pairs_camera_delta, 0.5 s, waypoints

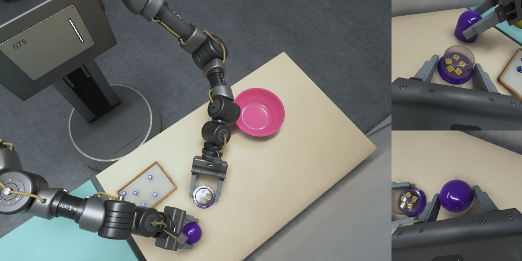R -14 315 866, 60 40 70, -23 92 -33, 68. L 28 212 925, -18 98 11, -98 -19 6, 73. Base. Camera 957, 1 -34 -94

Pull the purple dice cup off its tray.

R: position x=+0 y=+2 z=+5 grip=+18 | L: position x=+0 y=+0 z=+3 rotation rx=+0.6 ry=+0.1 rz=+0.1 grip=-10 | base forward=+0 left=+0 turn_left=+0.0
